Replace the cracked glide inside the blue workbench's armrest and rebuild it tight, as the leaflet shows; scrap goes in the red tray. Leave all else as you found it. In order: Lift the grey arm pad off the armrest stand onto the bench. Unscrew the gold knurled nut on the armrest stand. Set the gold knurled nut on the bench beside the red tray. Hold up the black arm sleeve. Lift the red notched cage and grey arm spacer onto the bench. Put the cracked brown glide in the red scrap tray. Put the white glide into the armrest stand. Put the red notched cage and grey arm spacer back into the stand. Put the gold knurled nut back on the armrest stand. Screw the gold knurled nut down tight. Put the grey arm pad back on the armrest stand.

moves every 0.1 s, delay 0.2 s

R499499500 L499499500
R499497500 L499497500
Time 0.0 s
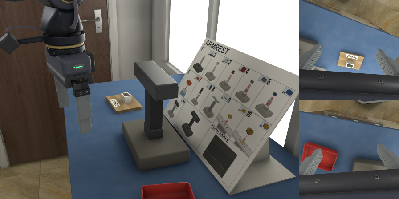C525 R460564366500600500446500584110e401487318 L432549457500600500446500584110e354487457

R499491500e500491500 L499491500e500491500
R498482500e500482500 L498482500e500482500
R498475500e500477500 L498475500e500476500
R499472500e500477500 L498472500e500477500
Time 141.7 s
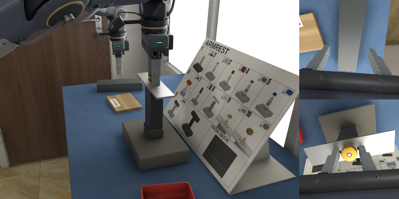C525 R499566419500600500471500596038e461504350 L465595526500600500487500599075e405505485

R499499499500440500500
R499500498500440500500e506510499
R499500499500441500500
R499499499500440500500
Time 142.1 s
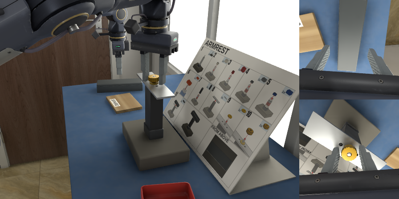C525 R499566419500600500409500542038e462507349 L465595526500600500487500599075e405505485

R499499499500442500500
R499499498500445500500e504509499
R499500498500464500500
R499500498500486500500
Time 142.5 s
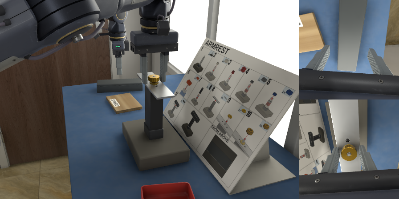C525 R499566419500600500408500461038e464510349 L465595526500600500487500599075e405505485

R499499499
R499499499500500499462
hold
hold
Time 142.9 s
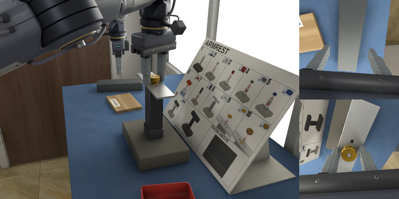C525 R499566419500600500425500434038e465511348 L465595526500600500487500599075e405505485

hold
hold
hold
R499499498500504500500
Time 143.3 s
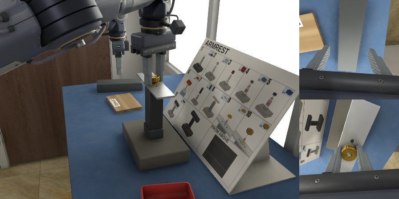C525 R499566419500600500425500434029e465511348 L465595526500600500487500599075e405505485

R499499498501523500500
R499499498501545500500
R499499498500556500500e498497503
R499499498500560500500
R499499498500561500500
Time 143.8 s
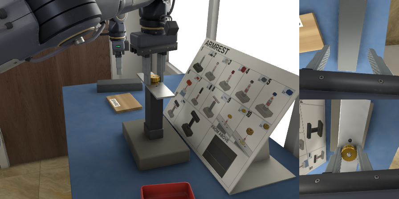C525 R499566419500600500409500459029e464510348 L465595526500600500487500599075e405505485

R499499498500560500500
R499499498500560500500e497496504
R499499498500560500500
R499499498500561500500
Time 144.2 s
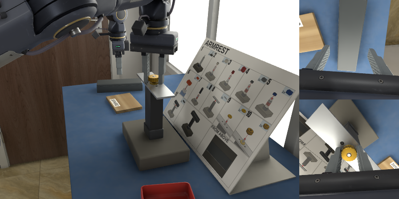C525 R499566419500600500409500541029e463507349 L465595526500600500487500599075e405505485

R499499498500560500500
R499499498500559500500e496496504
R499499498500559500500
R499499498500560500500
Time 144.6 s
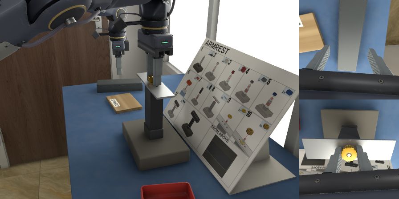C525 R499566419500600500469500595029e461504350 L465595526500600500487500599075e405505485

R499499499500560500500e496495504
R499499499500559499500
R499499499500559499500
R499499499500559500500
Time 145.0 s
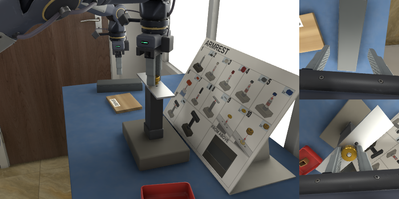C525 R499566419500600500550500586029e459502351 L465595526500600500487500599075e405505485

R499499499500561500500e495497505
R500499498500561500500
R499499498500557500500
R499499498500537499500
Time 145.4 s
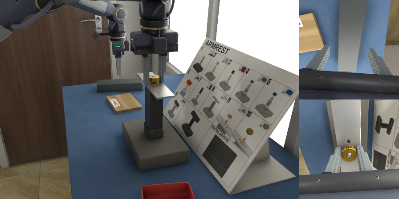C525 R499566419500600500598500521029e457499353 L465595526500600500487500599075e405505485

R499499499500516499500
R499499499500503500500
hold
R499499499501500500517 L499501499
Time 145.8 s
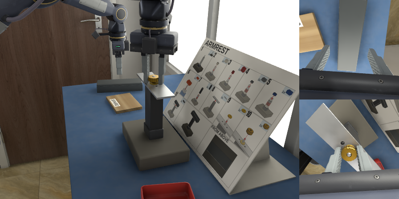C525 R499566419500600500595500469029e455497354 L465595526500600500487500599075e405505485

L499510499
L499522499
L499535499
L499542499
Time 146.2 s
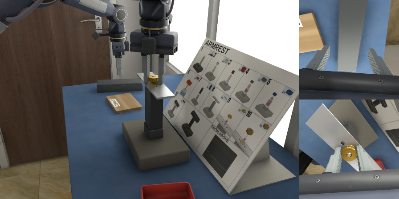C525 R499566419500600500595500468028e455497354 L465597526500600500487500599075e405506486

L499537499
R499498498 L500525499501500500460
R499489498 L500511498501500500460
R499479497 L500503498500500500460
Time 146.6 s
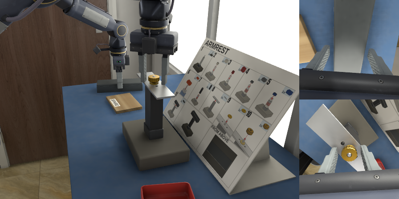C525 R499566419500600500595500468046e455497354 L465612526500600499487501599075e408514488

R497471489
R493470478e495486482 L499498499
R490476463e493480467 L499498498500500500460
R487487453e490478458 L499498498501500500490
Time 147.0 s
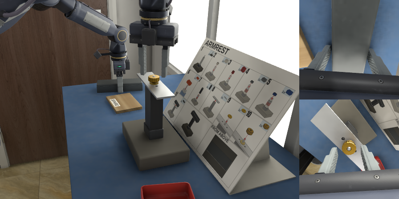C525 R499559418500600500595500468046e453495353 L465615527500600500487500599064e409516488

R486491446e486476454 L500498499501500500490
R485492446e483478456 L499498499500500499490
R485492447e480481459
R484492446e477483461
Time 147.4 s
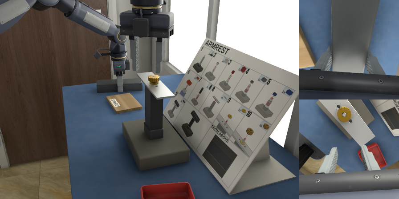C525 R494552400500600501595500468046e448485336 L465615526500600500487500599057e409516488

R485492446
R485492446
R486492448
R486492450
